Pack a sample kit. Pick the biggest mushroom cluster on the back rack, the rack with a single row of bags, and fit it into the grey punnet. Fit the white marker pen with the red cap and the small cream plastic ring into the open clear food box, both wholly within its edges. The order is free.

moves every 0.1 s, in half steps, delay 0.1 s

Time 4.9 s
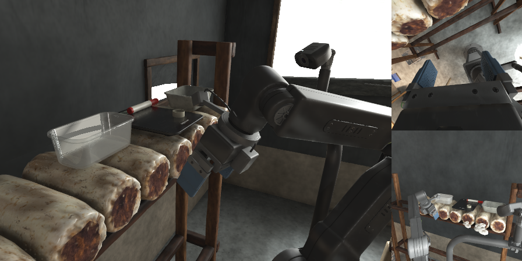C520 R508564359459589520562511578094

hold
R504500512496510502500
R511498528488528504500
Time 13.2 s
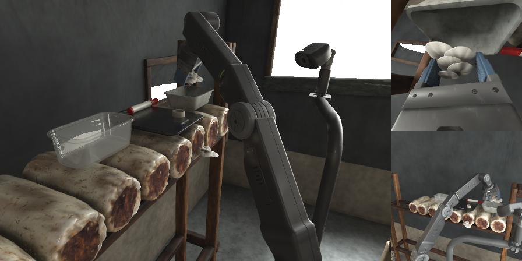C520 R494537472471581550453534418073

R500498500
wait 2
R502516498492500498500
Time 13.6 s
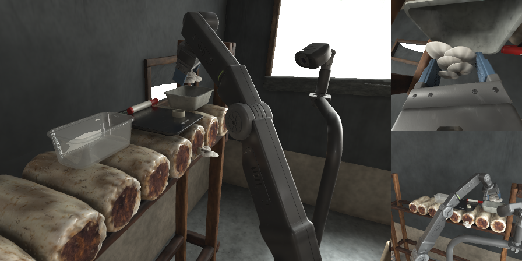C520 R494536472470581550453534418073

R504532496484500494500
R506546496480502490500
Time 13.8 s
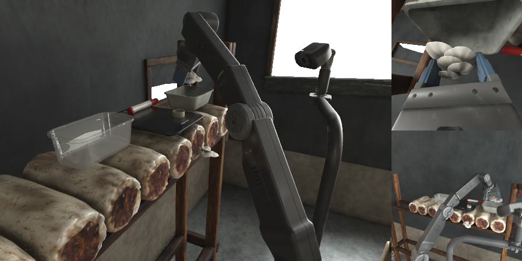C520 R494538472471582549453532418073

R508550496478502490500
R506550496482502492500
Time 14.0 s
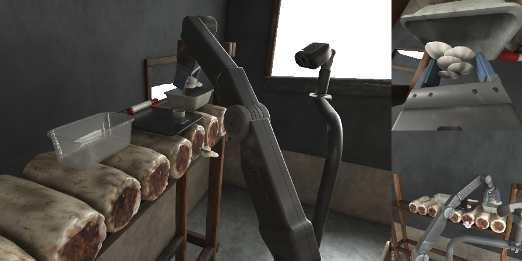C520 R495542472474587543454528416073

R502542498486500494500
R500536496490500496500
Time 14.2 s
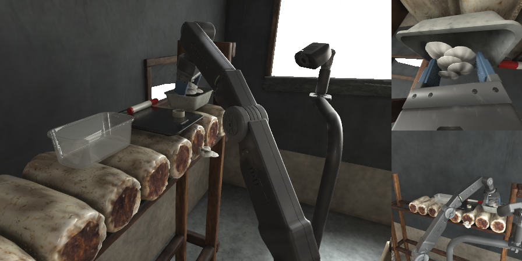C520 R496548471477590536454523414073

R500532498492500496500
R502518498
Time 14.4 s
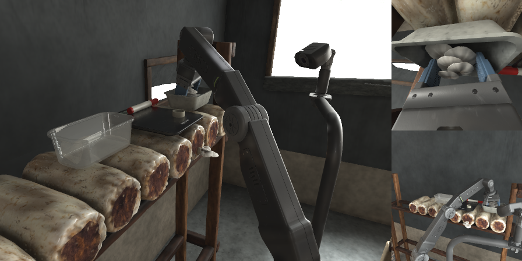C520 R496552471478592532455520413073

hold
hold
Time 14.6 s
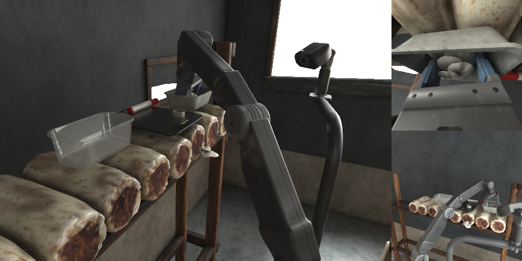C520 R496554471479593531455519413073

hold
R498500500500500500511
hold
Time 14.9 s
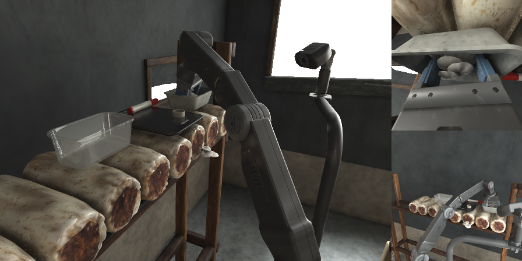C520 R496554471479593531455519413073

R500500500
hold
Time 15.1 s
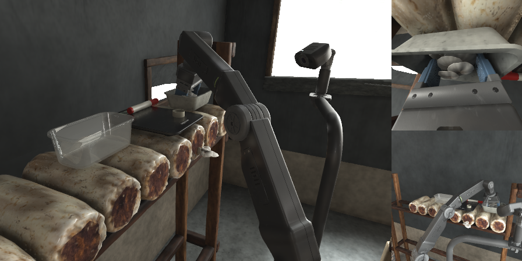C520 R496554471479593531455519413078

hold
hold
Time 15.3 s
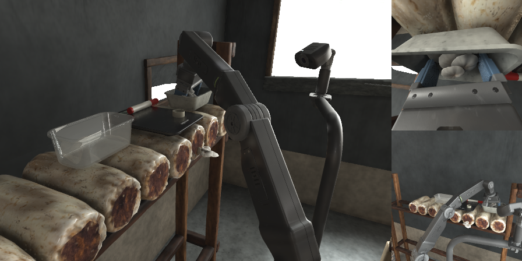C520 R496554471479593531455519413084

hold
hold
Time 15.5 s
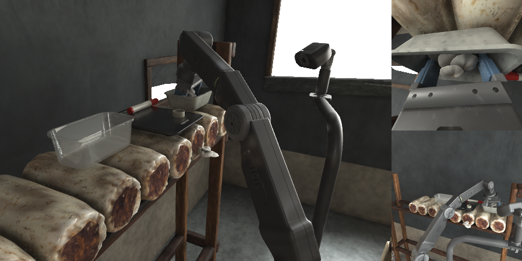C520 R496554471479593531455519413084

hold
hold
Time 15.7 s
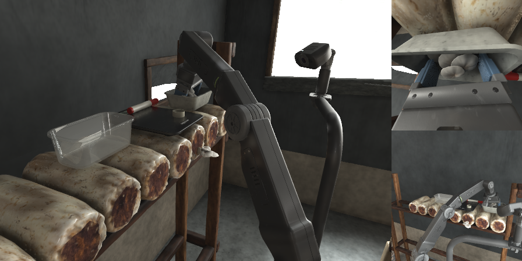C520 R496554471479593531455519413084

hold
R500478500506500502500
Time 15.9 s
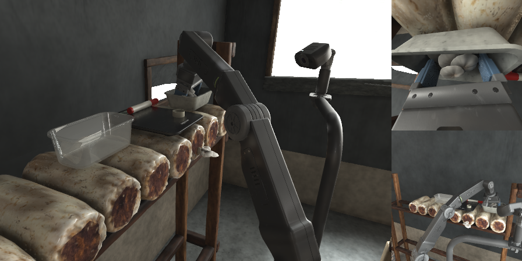C520 R496554471479593531455519413084

R500452502516500506500
R500426500524500512500
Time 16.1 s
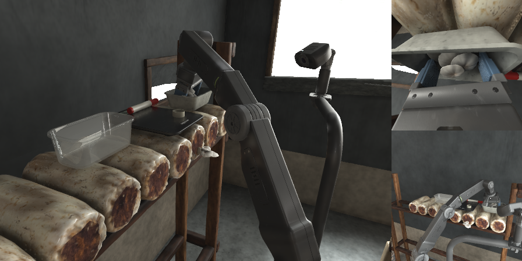C520 R496553471479592532455520413084

R498416494524500512500
R497430462512500506500
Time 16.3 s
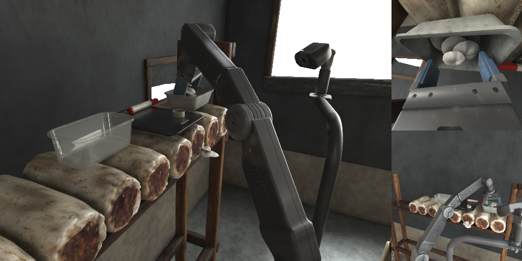C520 R496548471476590538454524414084

R497460428494500498497
R496482406482502494500
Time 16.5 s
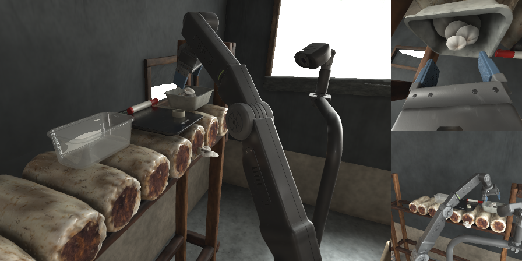C520 R495537468473585545453529417084

R494502400474506493488
R494516398474512497500
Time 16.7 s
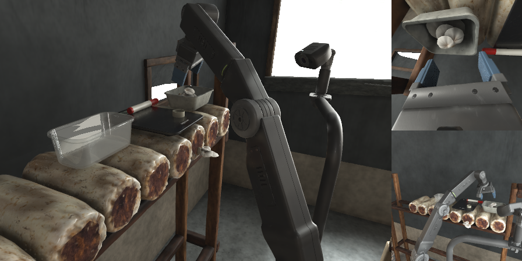C520 R495535458475588540453525415084

R492524400476518502484
R492526406478522508500
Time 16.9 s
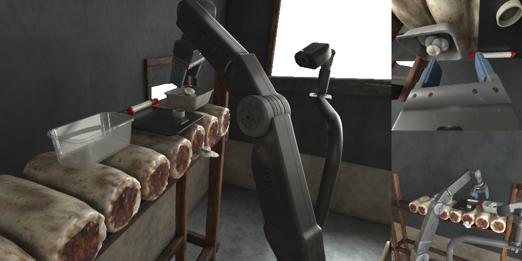C520 R494536447478592532450517415072

R494526416480524510491
R495522434486520508500
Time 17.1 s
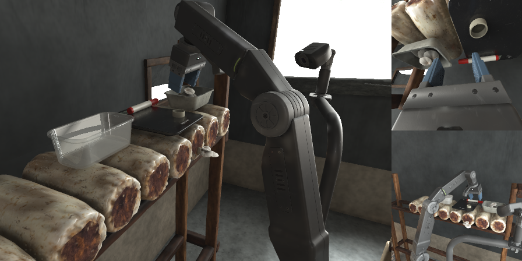C520 R493539437478594526443509419060

R497516454490514506500
R498508476
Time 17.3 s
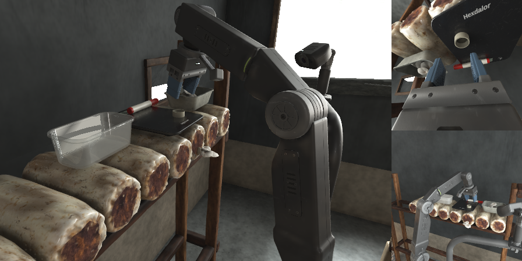C520 R493542429476594523436503423054

R500502492498502500500
R500500500
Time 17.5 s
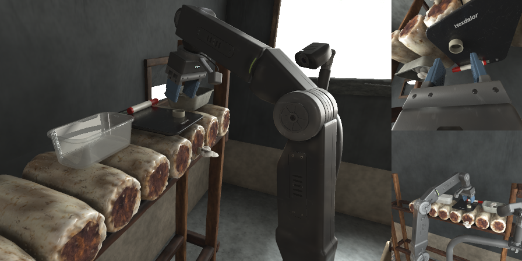C520 R493543426476595522434500425054

hold
hold
hold
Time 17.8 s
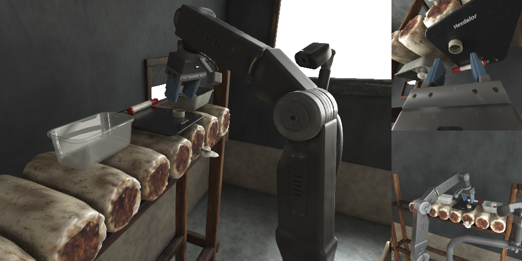C520 R493543426476595522434500425054

R496516504500500500497
R492534508
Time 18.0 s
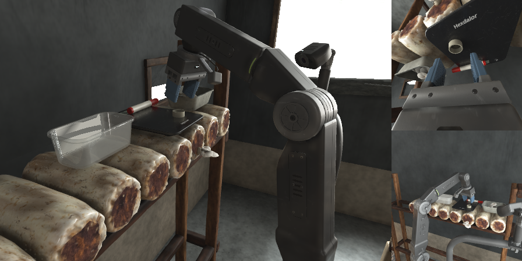C520 R493543426476595522434500425054

R492540510
R492538508
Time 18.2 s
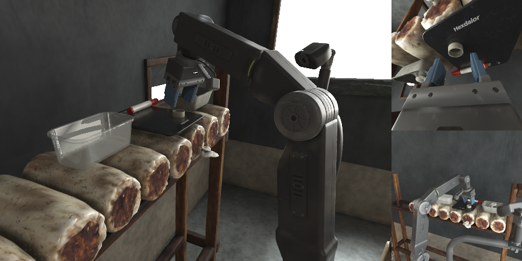C520 R492548427476595522434500425054

R492532506
R494526506500500500497
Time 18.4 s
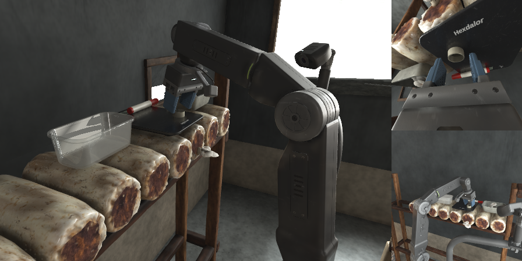C520 R491552428476595522434500425051

R496514504
R498504502500500500497
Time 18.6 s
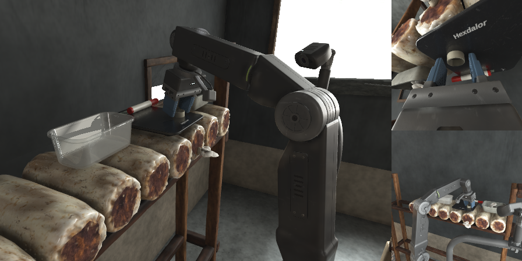C520 R490554428476595522434500425048

hold
R500500500500500500497
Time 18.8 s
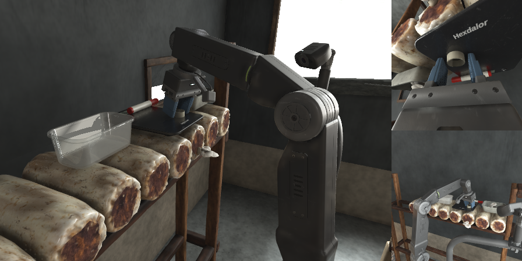C520 R490554429476595522434500425045

hold
R500500500500500500497
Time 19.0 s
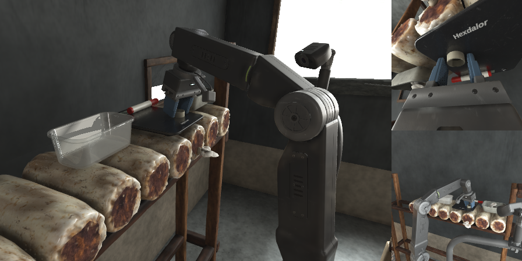C520 R490554429476595522434500425042

hold
R500500498500500500497
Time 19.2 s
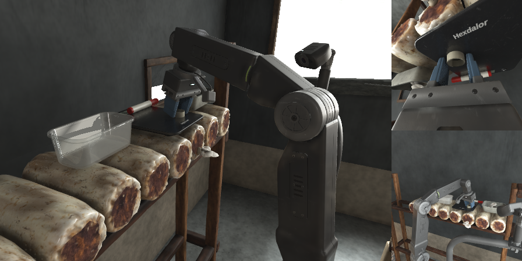C520 R490554429476595522434500425039

hold
R500500500500500500497
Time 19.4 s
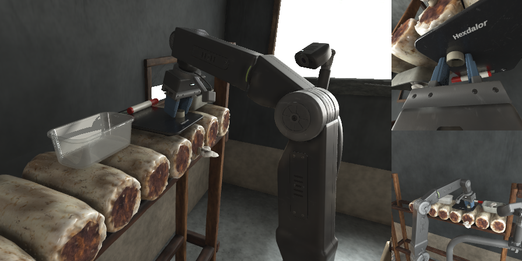C520 R490554428476595522434500425036

hold
R500500500500500500497
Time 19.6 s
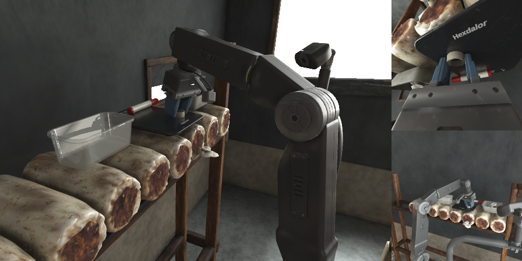C520 R490554428476595522434500425033

hold
hold
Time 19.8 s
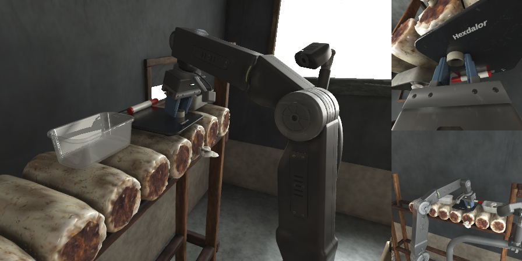C520 R490554428476595522434500425033

hold
R496478494
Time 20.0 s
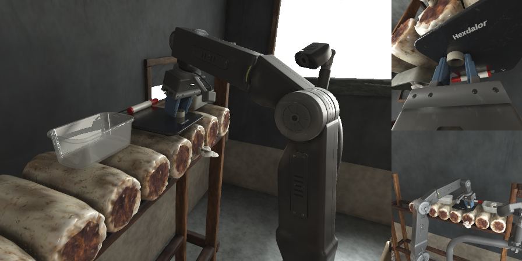C520 R490554428476595522434500425033

R490456484
R475448462
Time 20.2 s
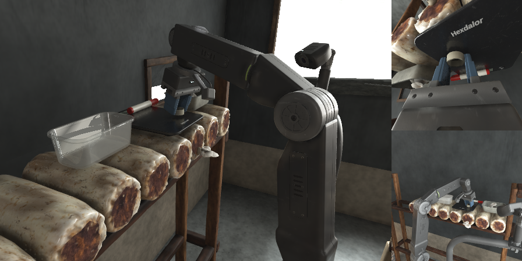C520 R490552428476595522434500425032

R461450439
R450458425500496500500
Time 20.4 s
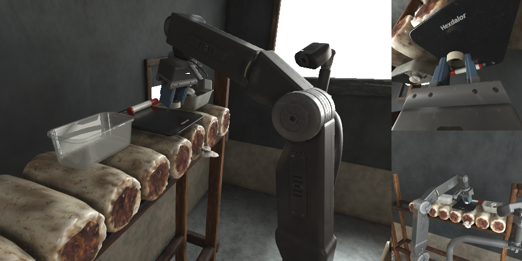C520 R486545423476595522434501425032

R448468421500492500500
R446480419500488502500
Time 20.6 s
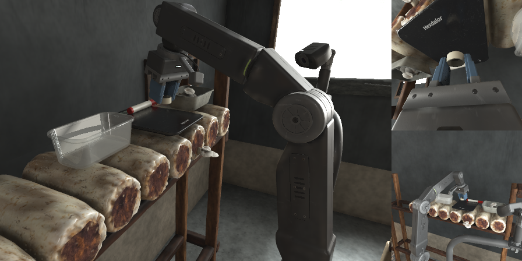C520 R481541414476595521435501424032

R444490417500484502500
R444498415498480502500
